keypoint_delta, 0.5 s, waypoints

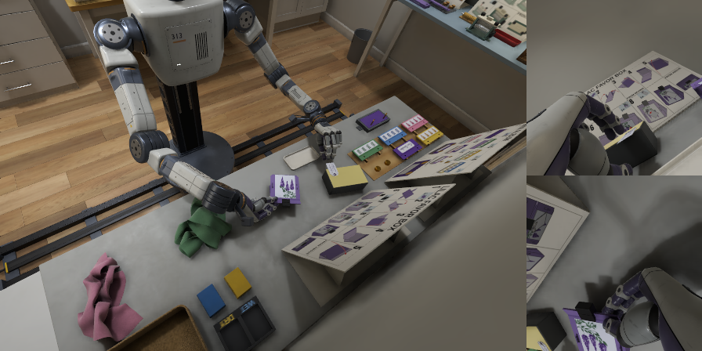R 116 754 400, 81 17 56, 2 95 -33, 0, tips 14 38 124, 23 51 125, 6 52 125, -10 43 56, -22 42 51. L 323 743 598, 20 53 -83, -12 85 51, 36, tips 13 -10 124, 24 -61 126, 6 -61 125, -10 -40 66, -21 -39 59. Base. Camera 802, 9 83 55, 99 -11 0

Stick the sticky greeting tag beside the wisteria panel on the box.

R500499500500502501500502501t501511496i498493497m500497499r500500500l501499501 L506500477501493497498508505t502487500i500497499m500497499r500500500l500500500 B500500500
